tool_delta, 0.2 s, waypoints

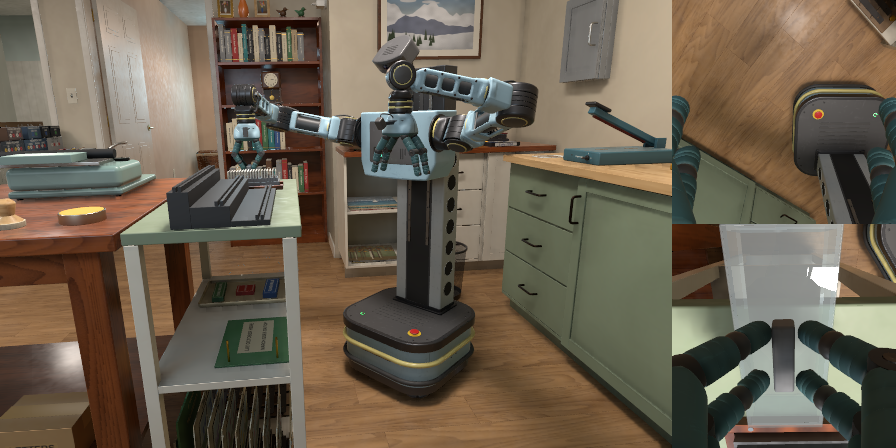R -289 151 1449, 0 100 0, 100 0 10, 15, tips 19 -15 131, 19 16 131, -19 16 131, -19 -18 132. L 157 133 1106, 0 100 0, -72 0 70, 112, tips 19 66 131, 19 -66 131, -19 -66 131, -19 66 131. Base. Camera 1005, -1 24 97, 100 2 0

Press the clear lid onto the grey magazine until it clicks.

R500500501500500500491t500505500i500495500m500495500r500507499 L500500500 B500500500
